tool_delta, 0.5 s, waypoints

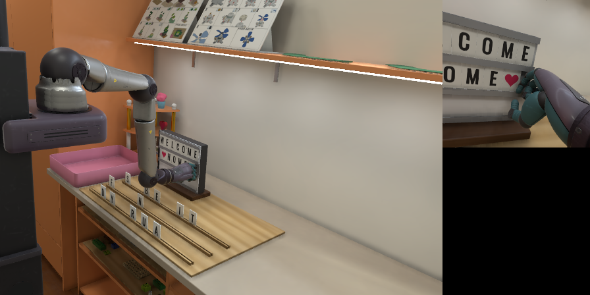R -90 593 1543, 34 62 71, 75 -63 19, 6, tips 18 32 107, 18 62 108, 6 43 74, -10 40 66, -21 40 59. Base. Camera 696, 2 28 96, 100 -8 0

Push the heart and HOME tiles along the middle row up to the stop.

R519492506500500500499t500500500i499500500m500500500r500500499l500500500 B500500500
